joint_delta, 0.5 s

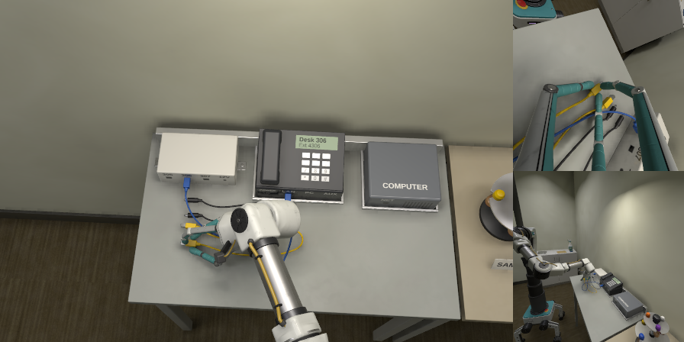R joints 49 40 -61 85 100 -71 -14, 552 -84 17, -15 67 -73, 76 55 34, 16, tips 0 -17 200, 9 5 201, -14 9 200. Torso joints 420. Base. Camera 267 -347 1248, 38 12 -92, 29 -96 -1

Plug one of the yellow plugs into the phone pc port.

R498500499501498504499484t500510499i497498498m517488492 B500500500
